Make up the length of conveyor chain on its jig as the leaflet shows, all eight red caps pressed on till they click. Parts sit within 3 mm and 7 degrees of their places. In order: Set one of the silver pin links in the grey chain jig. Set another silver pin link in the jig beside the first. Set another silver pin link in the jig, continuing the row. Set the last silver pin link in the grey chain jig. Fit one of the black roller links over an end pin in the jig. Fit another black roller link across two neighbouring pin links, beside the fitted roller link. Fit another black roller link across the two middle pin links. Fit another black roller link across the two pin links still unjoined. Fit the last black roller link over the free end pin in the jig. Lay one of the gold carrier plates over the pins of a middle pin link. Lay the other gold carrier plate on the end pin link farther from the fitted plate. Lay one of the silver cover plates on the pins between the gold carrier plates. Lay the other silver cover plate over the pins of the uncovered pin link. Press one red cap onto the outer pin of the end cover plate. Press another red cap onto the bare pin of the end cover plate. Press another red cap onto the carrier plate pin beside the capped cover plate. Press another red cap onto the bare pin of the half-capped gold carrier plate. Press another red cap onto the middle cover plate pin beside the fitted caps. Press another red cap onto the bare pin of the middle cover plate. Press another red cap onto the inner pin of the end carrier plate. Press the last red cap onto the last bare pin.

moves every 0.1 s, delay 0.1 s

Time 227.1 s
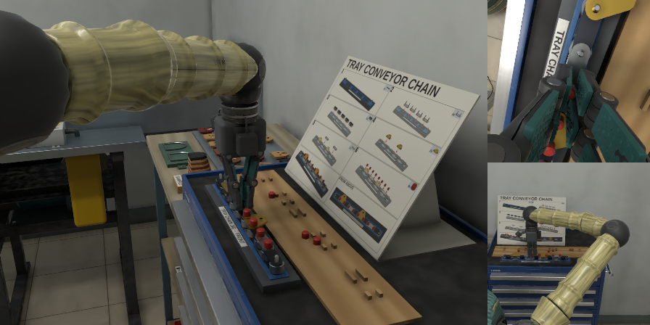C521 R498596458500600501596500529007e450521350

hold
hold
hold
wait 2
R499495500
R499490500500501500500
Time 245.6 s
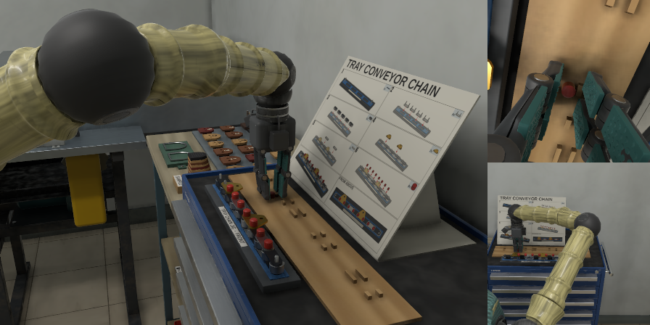C521 R514603486501600501596499528023e462524380

hold
hold
hold
hold
R498495500
R496488500
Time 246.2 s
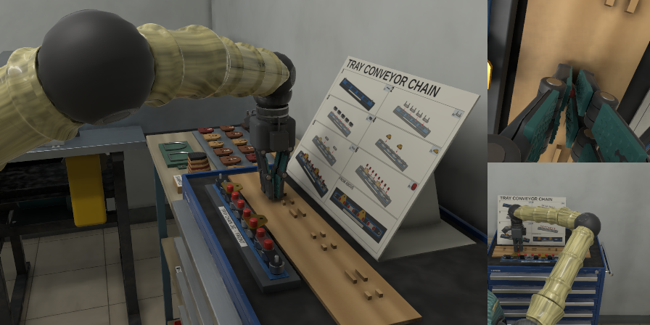C521 R514603486501600501596499528007e462524380

R489477500
R480470500e490485493
R469472499e489485490
R463480499e489485489
R463490499e490487490
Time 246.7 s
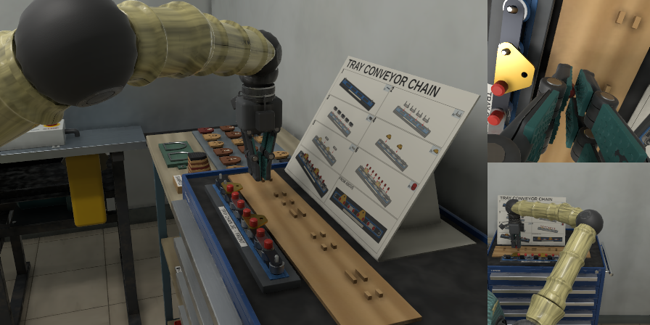C521 R505592486501600501596499528007e458517377

R467499499e493492492
R476505499
R486506499
R494504500
hold
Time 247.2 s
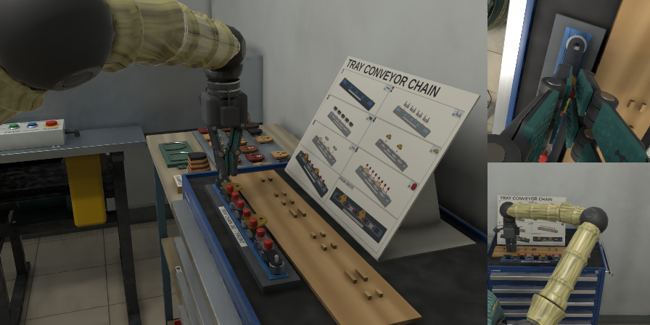C521 R491591485501600501596499528007e455513373

hold
hold
R500501500
R500503501
R500504501
R500505500
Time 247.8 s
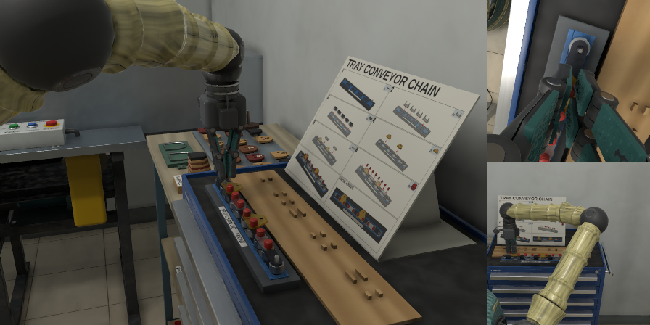C521 R490592486501600501596499528007e455513373

R499505500
R499504500
R500504500
R500505500
R500505500
